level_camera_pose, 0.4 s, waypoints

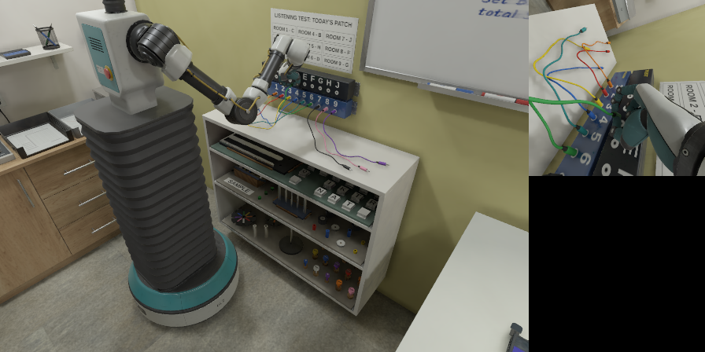R 111 510 1385, 41 83 38, -74 5 67, 0, tips 16 36 106, 27 54 108, 7 45 62, -10 43 56, -22 42 51. Base. Camera 1549, -2 58 81, 100 3 0
R528627596541583538426505567000t500500500i500500500m500500500r500500500l500500500 B500500500

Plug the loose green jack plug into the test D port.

R528627597545578544426505567000t503512494i495491494l501499501
